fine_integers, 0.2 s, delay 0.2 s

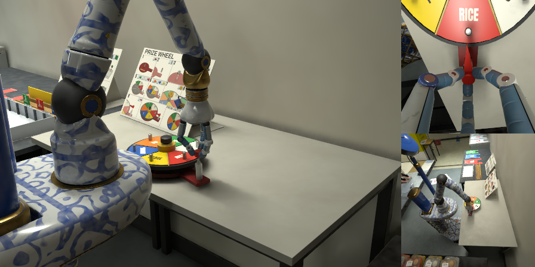R 397 -21 102, 0 0 -100, 77 -64 0, 16, tips 0 -15 146, 14 8 146, -14 8 146. Base. Camera -428 -812 576, 68 64 -35, 68 -73 -2
39710,-2120,10152,-28452,-13277,-65,1588,0,-1531,14611,1417,767,14601,-1439,785,14583,0,0,0

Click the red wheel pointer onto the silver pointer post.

39570,-2140,9799,-28658,-12888,-232,98,0,-432,14080,-24,27,13780,-72,64,13803,3,1,0
